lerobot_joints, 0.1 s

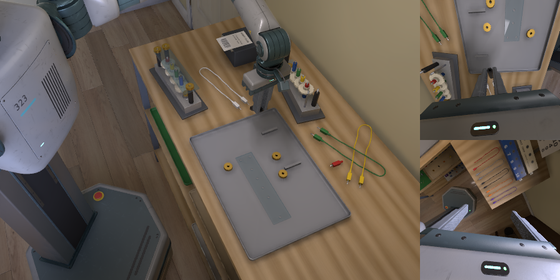R joints 22 131 -9 118 131 -87 15, 332 -502 1228, 0 0 -100, 0 -100 0, 128. L joints 93 52 -104 105 -91 84 8, 571 331 901, -6 8 -100, -72 -70 -1, 16. Torso joints 701. Base. Camera 643 -458 1789, -17 57 -80, 97 26 -2
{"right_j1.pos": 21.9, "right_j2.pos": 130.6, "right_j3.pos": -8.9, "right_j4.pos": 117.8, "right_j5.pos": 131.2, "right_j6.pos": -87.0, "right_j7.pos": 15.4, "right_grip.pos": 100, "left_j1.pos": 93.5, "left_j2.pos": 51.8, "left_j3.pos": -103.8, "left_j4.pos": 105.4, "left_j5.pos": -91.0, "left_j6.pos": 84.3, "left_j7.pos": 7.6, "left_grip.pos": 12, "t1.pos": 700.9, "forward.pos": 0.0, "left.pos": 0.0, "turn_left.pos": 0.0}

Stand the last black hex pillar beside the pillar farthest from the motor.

{"right_j1.pos": 21.9, "right_j2.pos": 130.6, "right_j3.pos": -8.9, "right_j4.pos": 117.8, "right_j5.pos": 131.2, "right_j6.pos": -87.0, "right_j7.pos": 15.4, "right_grip.pos": 100, "left_j1.pos": 93.3, "left_j2.pos": 56.1, "left_j3.pos": -101.3, "left_j4.pos": 105.7, "left_j5.pos": -91.9, "left_j6.pos": 79.5, "left_j7.pos": 14.4, "left_grip.pos": 0, "t1.pos": 700.9, "forward.pos": -0.1, "left.pos": 0.0, "turn_left.pos": 0.0}
